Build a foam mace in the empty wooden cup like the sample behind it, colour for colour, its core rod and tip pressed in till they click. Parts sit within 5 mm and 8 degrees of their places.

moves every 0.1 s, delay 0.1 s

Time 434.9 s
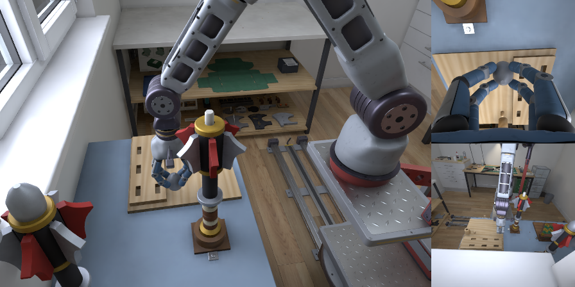C539 R471647399500600500401500485020t519482646i518518646m482518647r482483646e531511401

hold
R500494500
R499487500500501500500
R498476501500502500500
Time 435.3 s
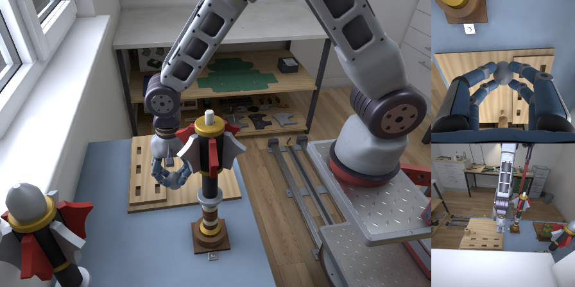C539 R471645399500600500401500485019t519482646i518517646m482517646r482483646e531511401

R497467503500502500500
R497456504500503500500
R496451504500505500500
R497448502500505500500
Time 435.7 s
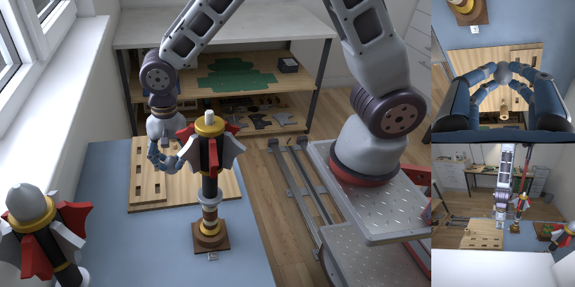C539 R470630400500600500401500489019t519482646i518517646m482517646r482483646e539505402

R500447501500503500500
R504447498
R508448496
R511449493
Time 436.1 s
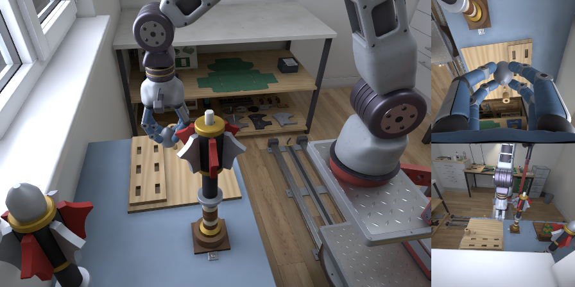C539 R471607400500600500400500493019t519482646i518517646m482517646r482484646e551498403

R514450490500498499500
R518452487500497499500
R521454485500496500500
R524456482500496500500
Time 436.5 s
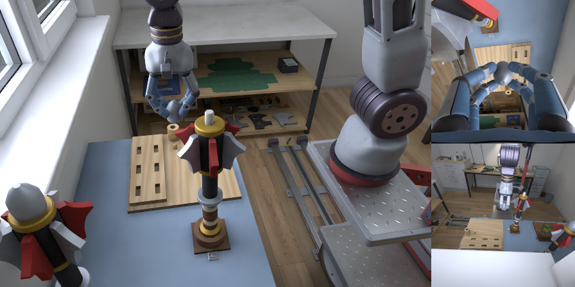C539 R477586395500600500400500490019t519482646i518517646m482517646r482484646e564493402

R525459479500497499500
R526461476500498499500
R526464474500498499500i500499499
R523472472
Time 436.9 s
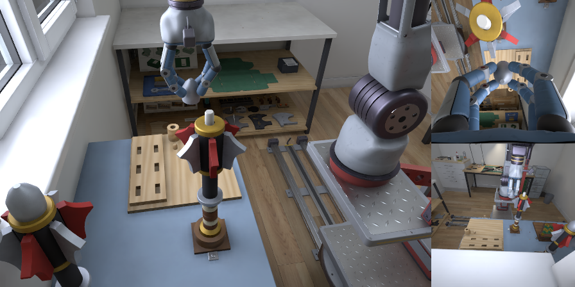C539 R488569386500600500401500486019t519482646i518517646m482516646r482484646e578489401

R518482472
R512491477i500498500r500502499
R506497484
hold
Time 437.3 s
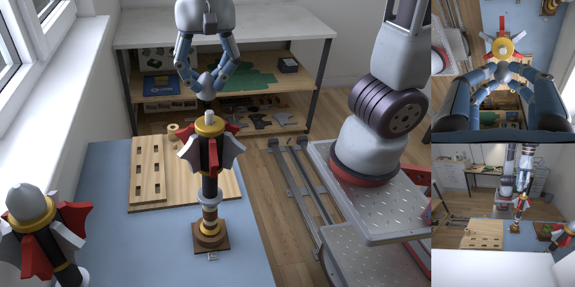C539 R495562376500600501401500485019t519482646i518517646m482516646r482484646e585488401

R501501498
R500501500
hold
hold
hold
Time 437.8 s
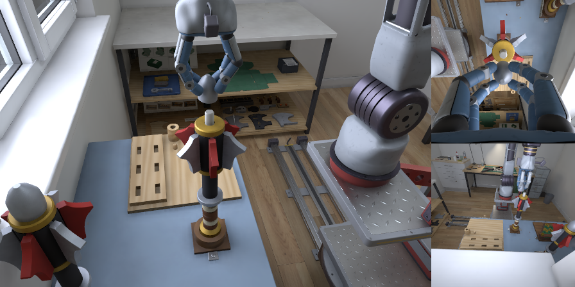C539 R495562374501600500401501485019t519482646i518517646m482516646r482484646e585488401

hold
R501499494
R502498487
R502500484
R501503486
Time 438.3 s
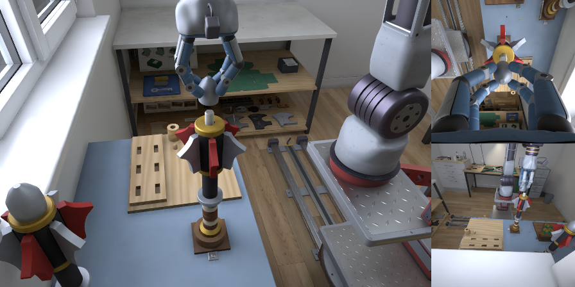C539 R496562371501600500401501485019t519482646i518517646m482516646r482484646e584488400

R501506490
R501507495
R500507498
R500508500
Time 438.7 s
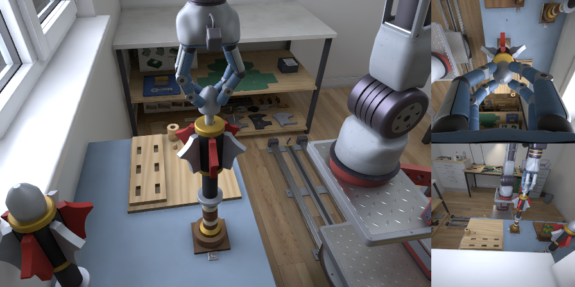C539 R496564367501600500401501485019t519482646i518517646m482516646r482483646e583488399

R500506500
R500503500
R500501500
R500501500
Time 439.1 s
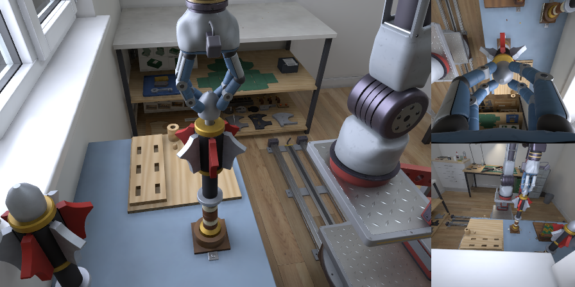C539 R496567367501600500401501485019t519482646i518518646m482516646r482483646e583488399

hold
hold
Rt499504499i501494498m501494498r501506499
R500501500t499512496i501483494m501483493r501517494
R500502500t499520491i501472486m501472485r501528486
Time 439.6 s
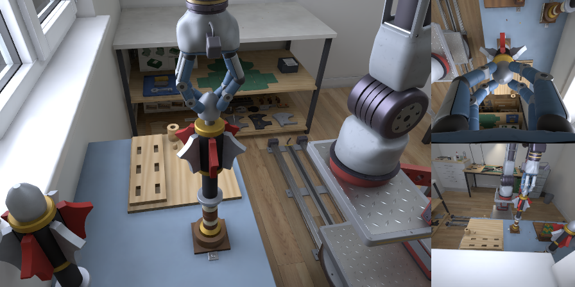C539 R496567367501600500401501485019t519483646i518517646m482516646r482483646e583488399

R500504500t500523489i501468483m500468482r501532483
R500507500
R500509500t499521490
R500512500i501468482
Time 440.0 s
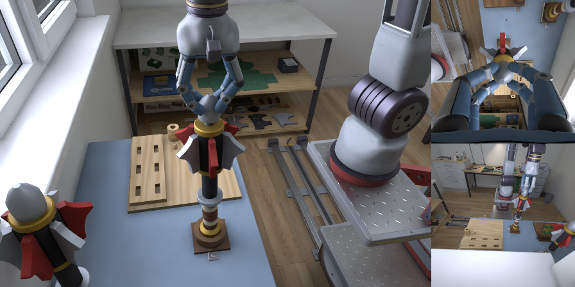C539 R496568367500600500401500485015t519485645i518516646m482515646r482485646e583488399

R501513500
R500516500
R500518500
R501518501t499520490r500532482
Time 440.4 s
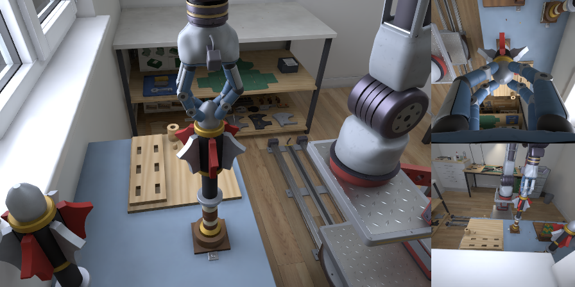C539 R496571367500600500401500485015t519485645i518517646m482515646r482485646e582488399

R501522500
R500524500
R500525500501500499500
hold
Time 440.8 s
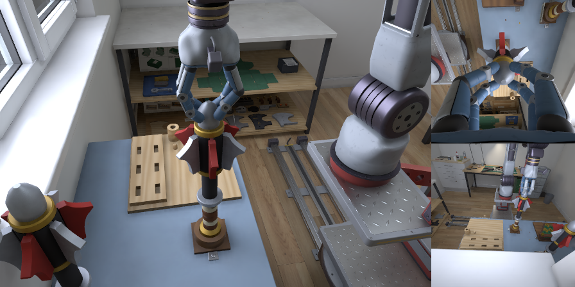C539 R496572367499600499401499485015t520487643i518518645m482516645r482486645e582488399

hold
hold
hold
R501519501t498514495i500469486m500471486r500527487
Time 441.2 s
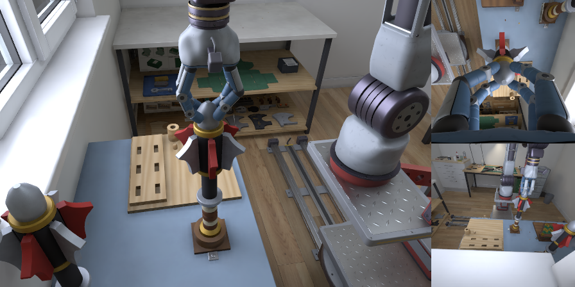C539 R496572367499600499401498485015t520488642i518519645m482516645r482486645e583488399

R501513501t498510497i500475490m500477490r500521491
R501508500t498507499i500479493m500482493r500517494
R500504500t498505500i500483494m500485494r500513495
R500501500t498504500i500486496m500488496r500511496
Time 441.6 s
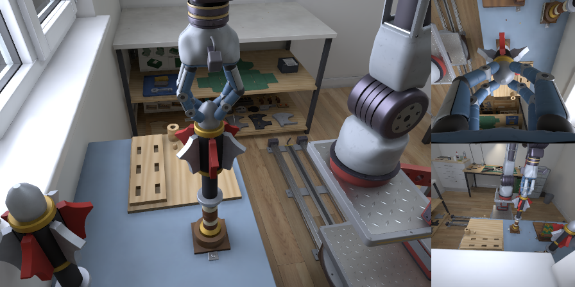C539 R496572367500600499401500485016t520487643i518518646m482515646r482486645e583488399

R500499501t499504499i500488496m500490496r500510496
R500497500t499503500i500489497m500491497r500509497
R500496500t499502500i500492498m500494498r500506498
R500496500t499501500i500495498m500496498r500504498
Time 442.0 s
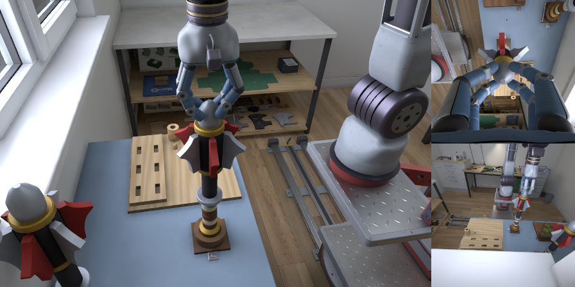C539 R496571367501600500401501485017t520485645i518518646m482515646r482485646e582488399

Rt499501500i500495499m500496499
Ri500496499m500497499
Rr500503499
Ri500498499
Rm500499500r500502500
Rt500500499i500499500m499500500r500501500
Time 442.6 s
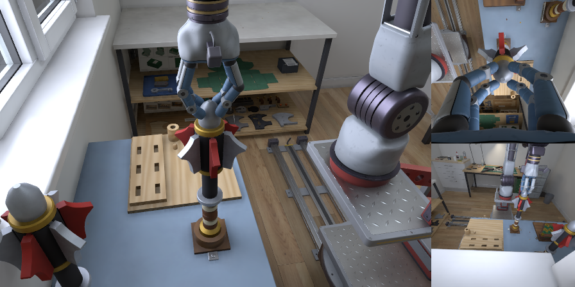C539 R496570367500600500401500485016t519485645i518516646m482514646r482485646e583488399

R500501500500502500500t500500499
R500503500500504500500t500499500i500501500r500499500
Rm500501500
Rt500499501i500502500r500498500
R500501500t500498500m500502500r500498500
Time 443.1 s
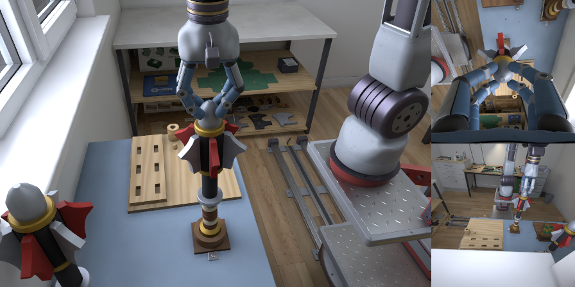C539 R496570367500600500401500489017t519484645i518517646m482515646r482485646e583488399

R500500500t500496500i500504500m500504500r500496500
R500495500t500491500i500508500m500510500r500491500
R500488500t500489501i500511501m500513501r500488501
R500477500t500488501i500512501m500513501r500487501
R500467501t500489501i500512501m500512501r500487501
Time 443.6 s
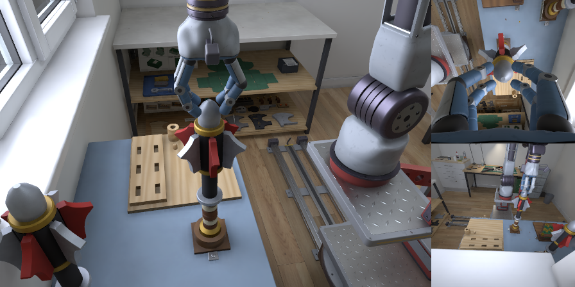C539 R496568367500600500401500489034t519475646i518525646m482524646r482477646e583488399

R499462508t500489500i500512500m500512500r500488500
R498463517t500489500i500512500m500512500r500488500
R496472530t500489500i500512500m500512500r500488500
R495481540t499489500i500512500m500512500r500488500
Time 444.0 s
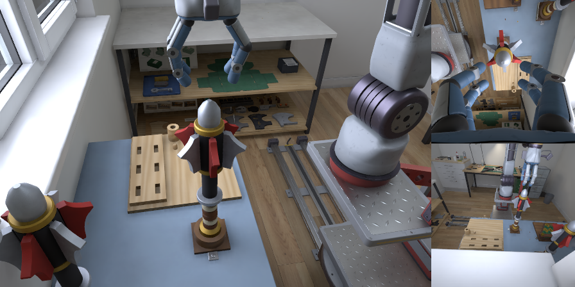C539 R496555370500600500401500489059t519463646i518537647m482536647r482464647e585488400

R494487543t499489500i500512500m500512500r500488500
R495490539t500489500i500511500m500512500r500488500
R496494528t500492500i500508500m500509500r500491500
R498496517
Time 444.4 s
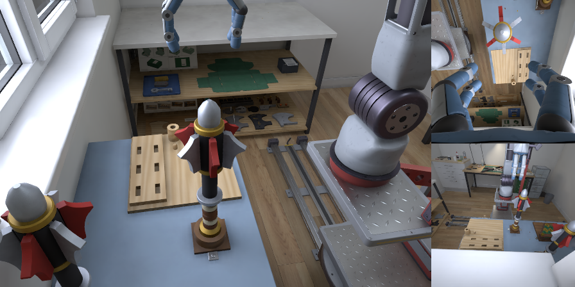C539 R494547388500600500401500489091t518447647i518553647m482553647r482447647e587488403

R499498508
hold
hold
hold
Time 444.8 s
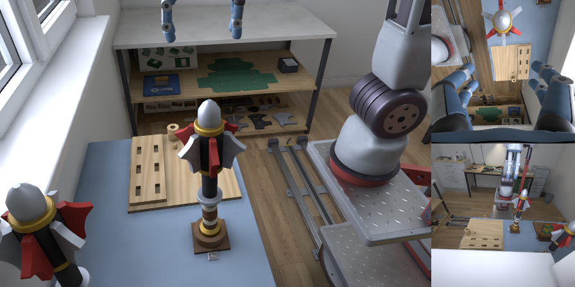C539 R493546392500600500401500489099t518442647i518557647m482558647r482442647e587488403

hold
hold
hold
hold
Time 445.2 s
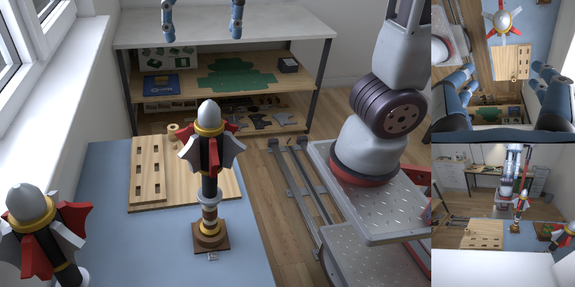C539 R493546392500600501401500489099t518442647i518557647m482558647r482442647e587488403

hold
hold
hold
hold
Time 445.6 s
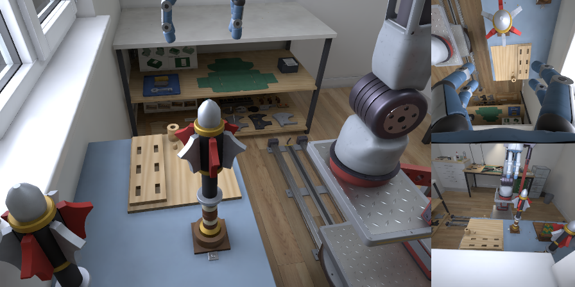C539 R493546392500600501401500489099t518442647i518557647m482558647r482442647e587488403

done
